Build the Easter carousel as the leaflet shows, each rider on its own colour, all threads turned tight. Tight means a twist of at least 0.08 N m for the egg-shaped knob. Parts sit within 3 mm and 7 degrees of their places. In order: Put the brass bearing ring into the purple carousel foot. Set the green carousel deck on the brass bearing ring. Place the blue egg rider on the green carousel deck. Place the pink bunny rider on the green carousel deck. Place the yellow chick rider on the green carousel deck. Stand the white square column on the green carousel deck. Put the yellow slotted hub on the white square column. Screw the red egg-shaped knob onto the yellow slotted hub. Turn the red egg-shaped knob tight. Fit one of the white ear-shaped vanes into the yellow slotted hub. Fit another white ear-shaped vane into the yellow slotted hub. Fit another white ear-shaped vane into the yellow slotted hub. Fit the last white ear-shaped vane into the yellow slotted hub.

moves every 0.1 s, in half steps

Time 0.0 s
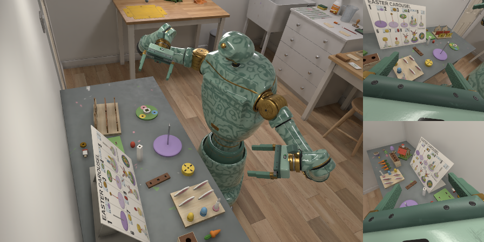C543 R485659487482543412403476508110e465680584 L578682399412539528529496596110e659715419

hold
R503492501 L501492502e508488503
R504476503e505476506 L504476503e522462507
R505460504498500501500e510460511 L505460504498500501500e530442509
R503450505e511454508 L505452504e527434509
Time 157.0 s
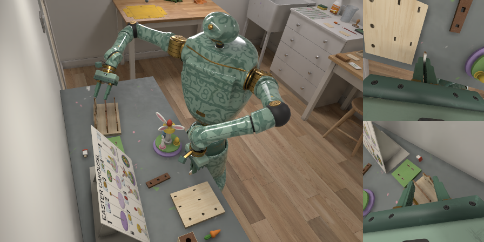C543 R417714508479564426404500527043e445672619 L533733424500600499449501586004e600652429

L454440571502484499500
L454442571502482499500
L453442570502482499500
L453440570502484499500
L454442571502484499500
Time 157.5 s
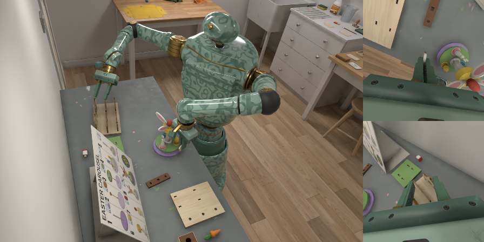C543 R417714508479564426404500527043e445672619 L520717443501600500435500576004e589642434

L456444575502484499500
L459448578502484499500
L467456585502482499500
L478468592504482498500
L488482594502482499500
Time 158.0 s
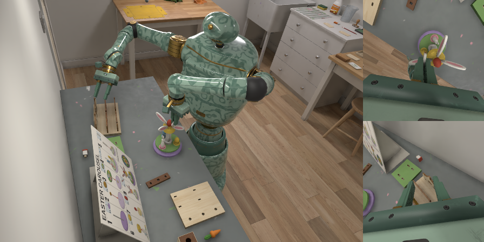C543 R417714508479564426404500527043e445672619 L510705467502600502423500564004e577635442

L496494592502484499500
L499504577502488499500
L501514558502490499500
L501522533
L502524512
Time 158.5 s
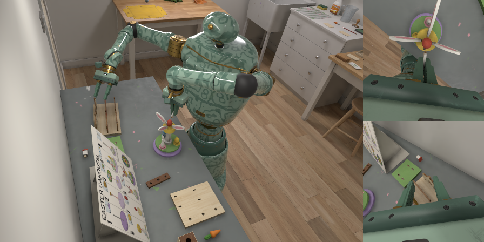C543 R417714508479564426404500527043e445672619 L510709483502600503418500557004e569636446

L501516502
hold
hold
hold
L503514501499498503500
L503528501
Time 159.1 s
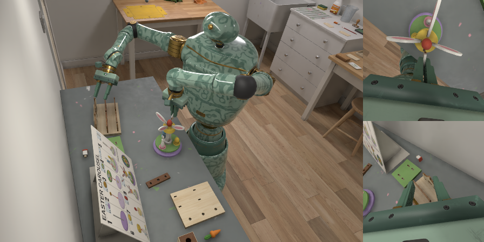C543 R417714508479564426404500527043e445672619 L510711483501600503418500557004e569637445

L502528499
L500520500498500501500
L501514502
L501514502
L500514500
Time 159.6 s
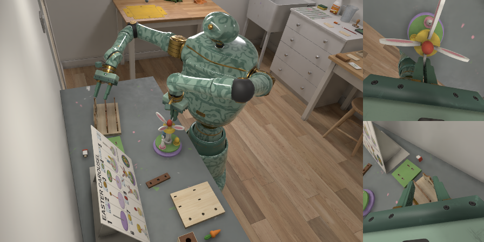C543 R417714508479564426404500527043e445672619 L510717483501600502417500556004e567640445

L500512500
L502512499
L503512501
L501508502
hold
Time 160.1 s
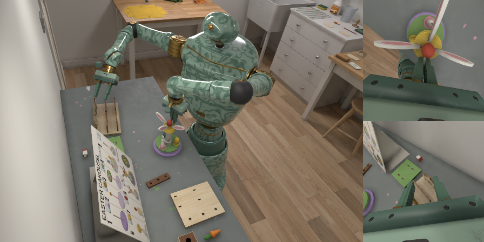C543 R417714508479564426404500527043e445672619 L510721483501600502417499556004e567642444

hold
L502500499500500500513
hold
hold
hold
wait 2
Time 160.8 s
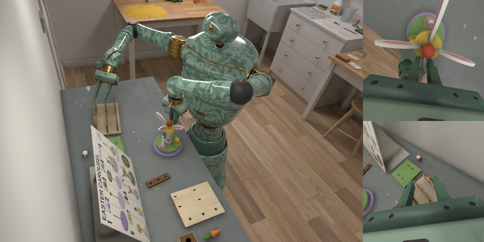C543 R417714508479564426404500527043e445672619 L510721483501600502417500556017e567642444

L501496502
L501480502
L501460497
L502448483496504505500e522462504
L508444467492508506500
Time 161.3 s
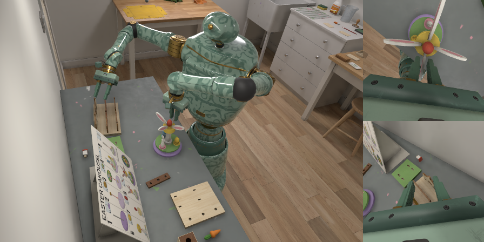C543 R417714508479564426404500527043e445672619 L510713481499600500418499557017e569637445

L516452444488514511500
L518464423481520516500
L520472413481522519500
L522476412481520519500
L522486412482520521500
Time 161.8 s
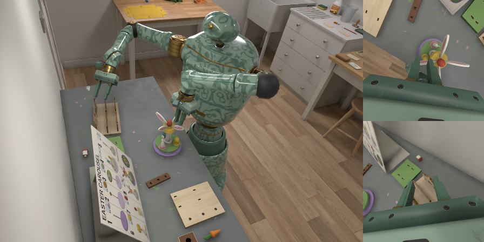C543 R417714508479564426404500527043e445671619 L515703461483598486430498571017e588630440

L520498413482522523500
L520510413484522522500
L520516413485520523500
L520518413486520525500
L521518415486522525500
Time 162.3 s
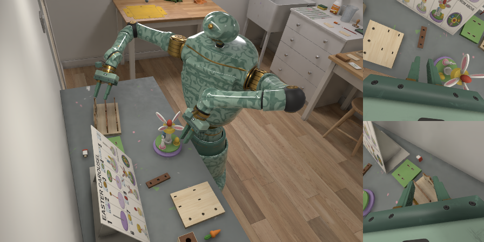C543 R417714508479564426404501527043e445671619 L521706436458588478447496584017e612639433

L521520415486522525500e581546492
L522520416488520524500e575548497
L520518417488520524500
L520518417486520525500
L519516427487518523500
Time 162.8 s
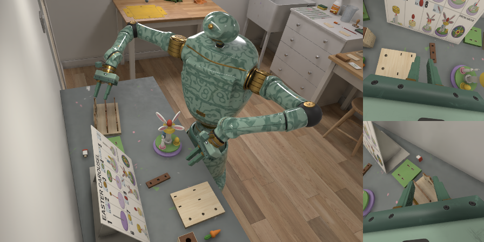C543 R417714508479564426404500527043e445671619 L527711413435573479466497594017e632653432

L516512440491514518500
L511508456493510513500
L508504471496506509500
L504502487
L501500497498502501500
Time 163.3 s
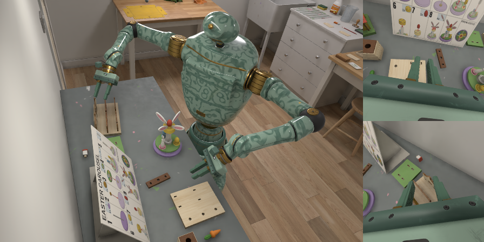C543 R417714508479564426404500527043e445671619 L530714402426565482475499597017e637659433

hold
hold
hold
hold
hold
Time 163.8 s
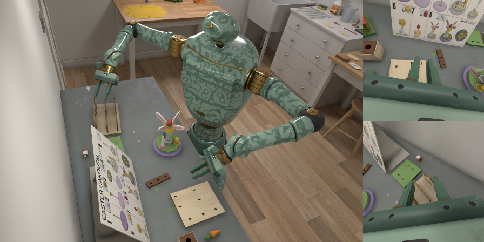C543 R417714508479564426404500527043e445671619 L530714402426564482476500597017e637659433

hold
hold
hold
hold
hold
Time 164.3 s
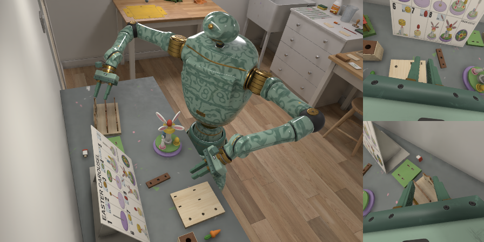C543 R417714508479564426404500527043e445671619 L529714402426564482476500597017e637659433

done
